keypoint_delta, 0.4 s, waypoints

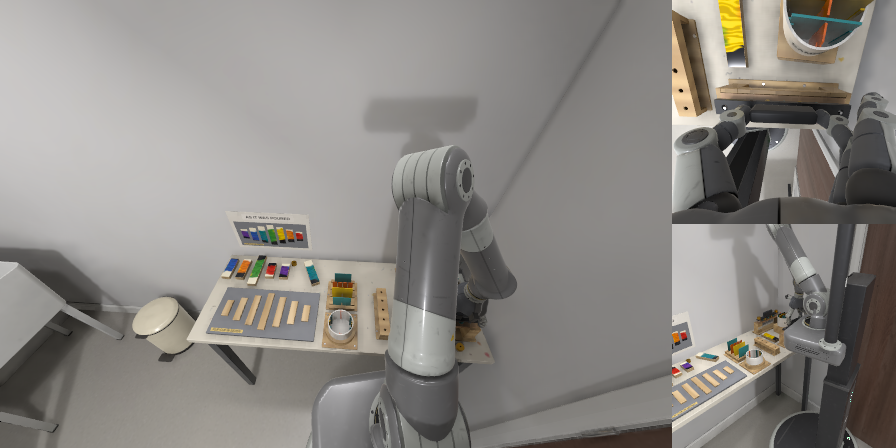R 408 768 376, 1 99 15, 100 0 -8, 84, tips 0 -55 176, 30 107 171, 0 52 178, -30 98 175. Base. Camera 922, 0 67 74, 100 0 0

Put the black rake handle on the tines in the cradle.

R500509500515501498486501501t500514499i500502499m500479497r500500500 B500500500
